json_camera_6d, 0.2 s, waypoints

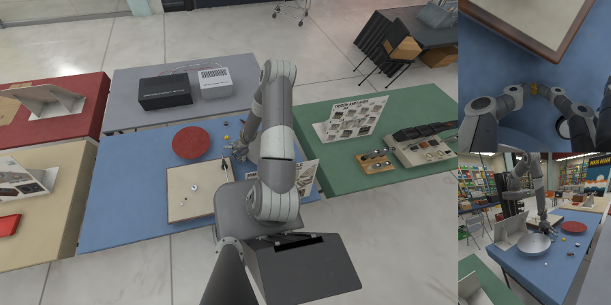R 55 32 1105, -20 51 84, -61 -73 30, 6, tips 0 -17 175, 30 115 165, 0 12 177, -30 115 165. Base. Head -10 63. Camera 1026, 0 -45 -89
{"arm": {"position": [0.055, 0.032, 1.105], "rotation": [-0.766, 0.449, -0.460, -0.610, -0.734, 0.299], "gripper": 0.006, "thumb": [0.000, -0.017, 0.175], "index": [0.030, 0.115, 0.165], "middle": [0.000, 0.012, 0.177], "ring": [-0.030, 0.115, 0.165]}, "base": [0.000, 0.000, 0.000], "head": [-0.176, 1.100]}

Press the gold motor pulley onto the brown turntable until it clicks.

{"arm": {"position": [0.063, 0.017, 1.090], "rotation": [-0.766, 0.449, -0.460, -0.610, -0.734, 0.298], "gripper": 0.000, "thumb": [0.000, -0.001, 0.168], "index": [0.030, 0.109, 0.169], "middle": [0.000, -0.012, 0.165], "ring": [-0.030, 0.110, 0.169]}, "base": [0.000, 0.000, 0.000], "head": [-0.176, 1.100]}
